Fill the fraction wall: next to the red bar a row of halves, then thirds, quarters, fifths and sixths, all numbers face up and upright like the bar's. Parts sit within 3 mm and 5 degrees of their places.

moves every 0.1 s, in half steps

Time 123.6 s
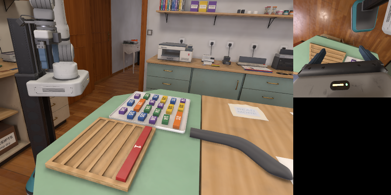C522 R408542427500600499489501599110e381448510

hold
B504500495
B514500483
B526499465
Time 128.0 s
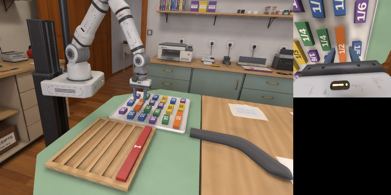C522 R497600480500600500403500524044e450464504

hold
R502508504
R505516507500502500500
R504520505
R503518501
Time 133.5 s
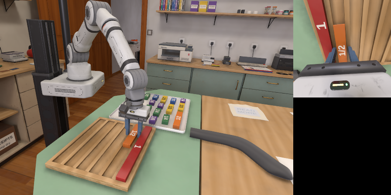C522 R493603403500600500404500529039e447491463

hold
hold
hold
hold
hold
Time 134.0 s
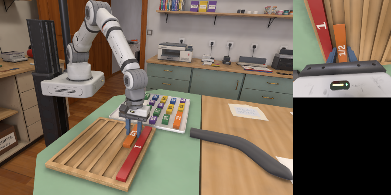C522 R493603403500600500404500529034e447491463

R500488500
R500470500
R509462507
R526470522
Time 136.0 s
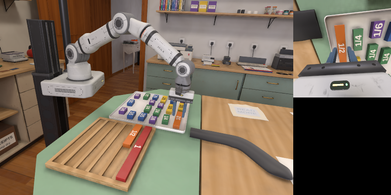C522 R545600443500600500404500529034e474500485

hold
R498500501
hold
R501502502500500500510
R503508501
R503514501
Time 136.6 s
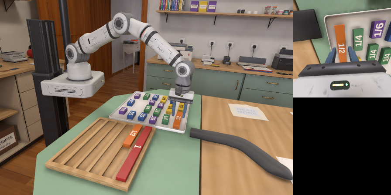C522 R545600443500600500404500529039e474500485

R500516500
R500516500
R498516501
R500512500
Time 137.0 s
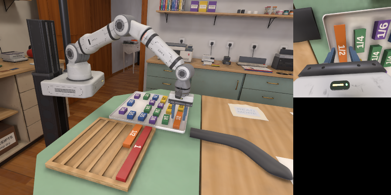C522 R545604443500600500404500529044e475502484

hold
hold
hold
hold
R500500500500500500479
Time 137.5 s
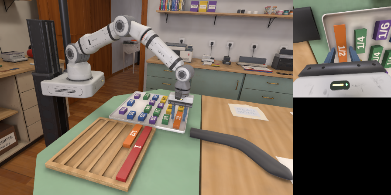C522 R546605443500600500404500529044e475502484

hold
hold
hold
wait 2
R498494501
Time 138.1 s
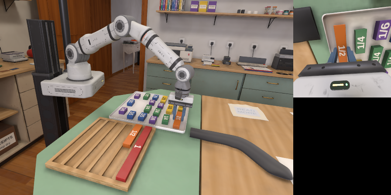C522 R546605443500600500404500529029e475503484

R500474500500500500490
R497452497500504500500
R484452483498522501500
R469466463498542501500
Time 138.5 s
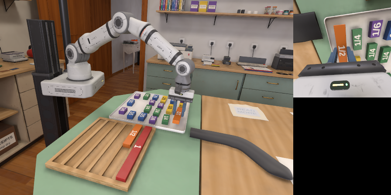C522 R544598442500600500406500535029e473498485

R454478441500566500500
R441484425500584500500
R434490419500594500500
R432496420500594500500
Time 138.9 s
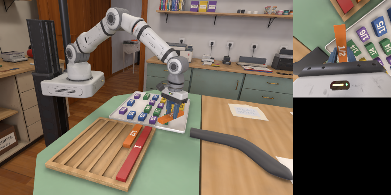C522 R533594427500600500441500581029e466495478

R434500419500594500500
R434498419498594501500
R434498419499594503500
R434500419501594502500
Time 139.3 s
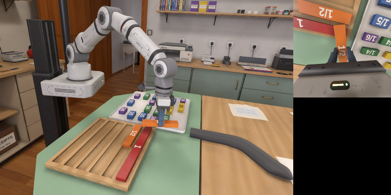C522 R520594412500600500498500600029e458496469

R434502419500596500500
R434500419498596501500
R434498419498594501500
R434500419498594501500
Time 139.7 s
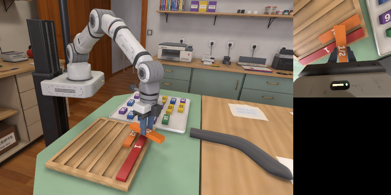C522 R504594393500600500570500572029e451500460

R434500419500594500500
R435500421500594500500
R435502421498592501500
R438506424499588503500
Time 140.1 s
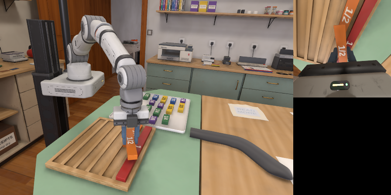C522 R490594375500600500599500510029e444507451

R451508440500570500500
R468510459500548500500
R483510481498526501500
R495510493
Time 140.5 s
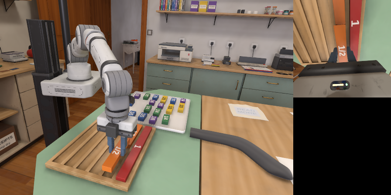C522 R482596366500600500596500472029e440515446

R500506500
hold
hold
hold
R501508502
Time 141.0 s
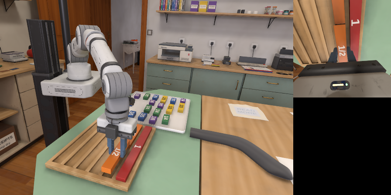C522 R482597366500600500596500471029e441515446

R501516502
R502518504
R502514504
R501514502
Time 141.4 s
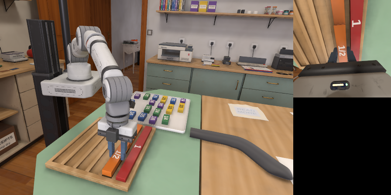C522 R483600366500600500596500472029e441516445

R501516502
R501512502
hold
R501500502502500499500
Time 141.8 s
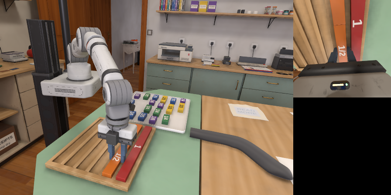C522 R483603366500600499596500471029e441517445

hold
hold
R501500502502500499510
R501500502502500499505
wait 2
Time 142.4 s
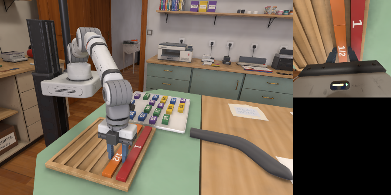C522 R483603367500600500596500471034e441518445

R500496500
R499480498
R501464502
R509464522
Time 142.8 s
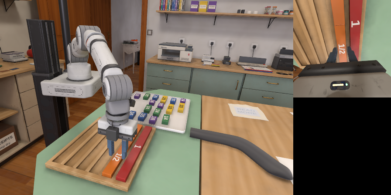C522 R483598367500600500596500471034e441516446

R524474546
R539482573
R549488592
R552492600
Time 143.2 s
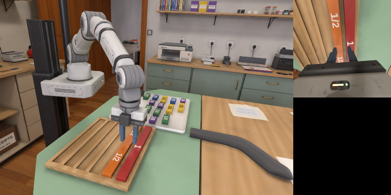C522 R492595383500600500596500471034e444502454

R553496601
R552498600
R552500600
R552500600
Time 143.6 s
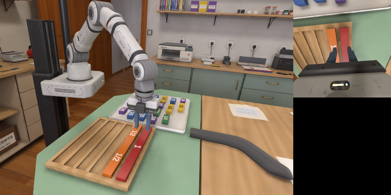C522 R502595402500600500596500472034e450491465

R552500600
R552498600
R552498600500500500500
R552500600
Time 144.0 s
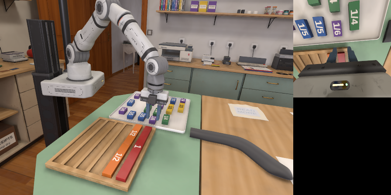C522 R514595426500600500596500471034e456485476

R552500600
R552500600
R552498600
R552500600
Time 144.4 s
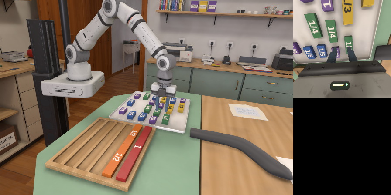C522 R524595445500600500596500471034e461482487

R552502600
R551508598
R549510592
R539514573
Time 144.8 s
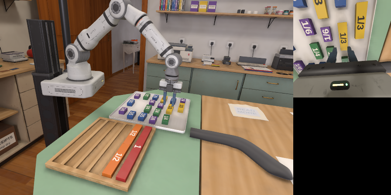C522 R535596466500600500596500471034e468482497

R525516550500500500500
R513516525
R505514507
hold
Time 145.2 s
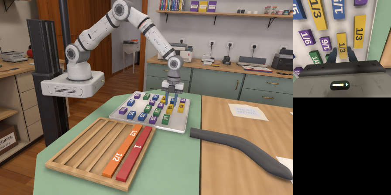C522 R539600473500600500596500471034e471484500

hold
hold
R501512502500500500510
R501524502
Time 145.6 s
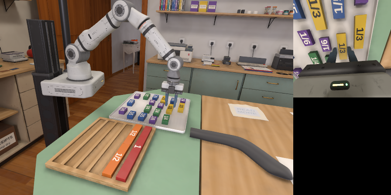C522 R539601473500600500596500471034e471485500

R501526502500498500500
R500518500
R500508500
hold
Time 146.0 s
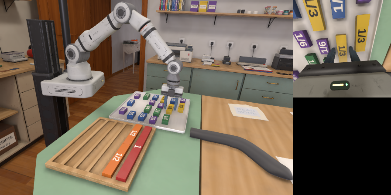C522 R539605473500600500596500472044e473487500

R500500500
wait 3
R500500500500500500479
hold
hold
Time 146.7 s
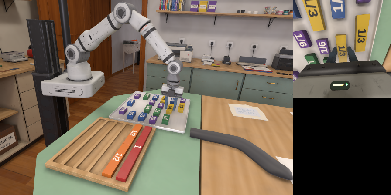C522 R539605473500600500596500472035e473487500

hold
hold
hold
R500486500
R500462500500500500490
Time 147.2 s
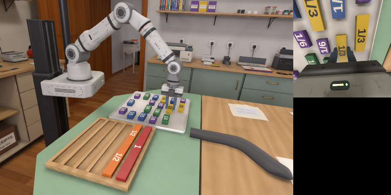C522 R539604473500600500596500472029e472487500

R489450489
R475456471
R455472449
R439482430
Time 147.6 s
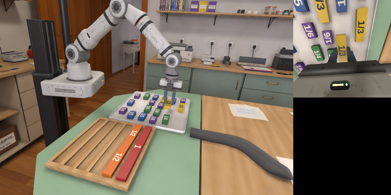C522 R536596469500600500596500472029e467481498

R429486419
R426492416
R424498417
R427500418
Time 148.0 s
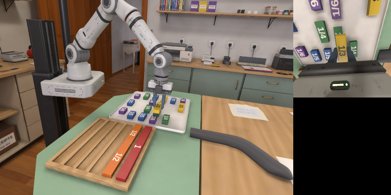C522 R521594452500600500596500472029e458477490

R427500418500502500500
R426498416
R424498417
R425500419
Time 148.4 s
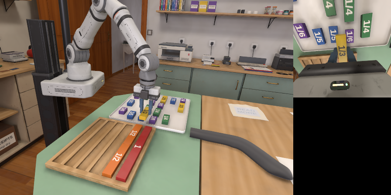C522 R503594432501600500596499471029e450477481

R427502418
R429504419
R439506430
R454508448
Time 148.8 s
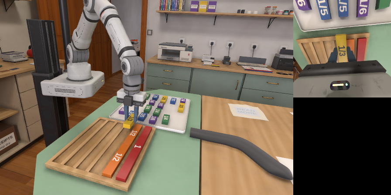C522 R488595415500600500596500471029e443478472

R474510468
R490510487
R497510499
hold
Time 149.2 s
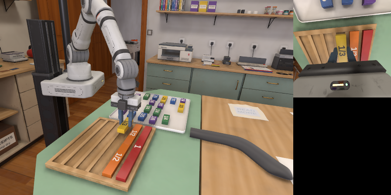C522 R484597411500600500596500471029e441480469

hold
hold
R500510500
R498520501500498500500
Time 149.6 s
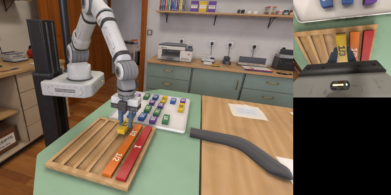C522 R484599411500600500596500472029e442480469

R498524501
R499522503
R502516504
R502510504
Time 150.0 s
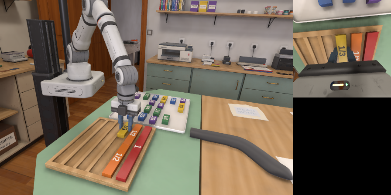C522 R484603411500600500596500472029e443483467

hold
R499500503
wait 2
R499500503502500499510
R501500502502500499505
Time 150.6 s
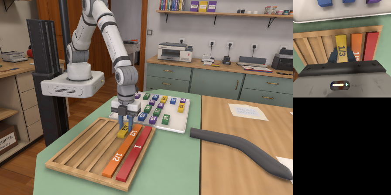C522 R485603411500600500596500472029e443483467

hold
R500500500
hold
hold
R500490500
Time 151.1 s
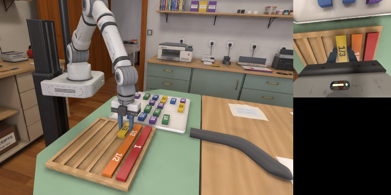C522 R485603412500600500596500472034e443483467

R500470500
R508462510
R524468522
R546480542
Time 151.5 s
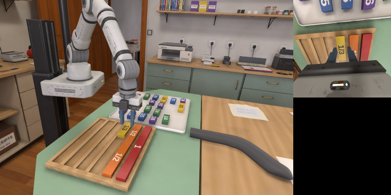C522 R487597414501600500596499472034e443479470

R561488559
R571492568
R574494569
R574498569
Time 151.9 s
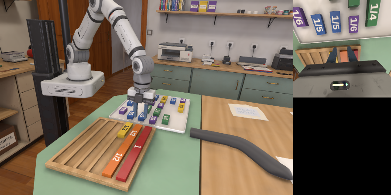C522 R501595427500600500596500472034e449478478

R575500571500500500500
R575500571
R575500571500500500500
R574500569
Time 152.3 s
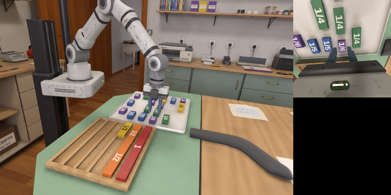C522 R517595442500600500596500472034e458480486

R573500571
R575500571
R574498569
R574500569
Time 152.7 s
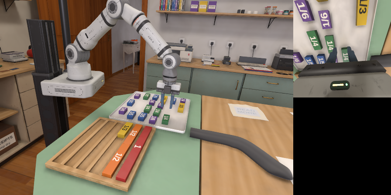C522 R533595458500600500596500472034e466483493

R575502571
R574506569
R571508568
R561512559500502500500
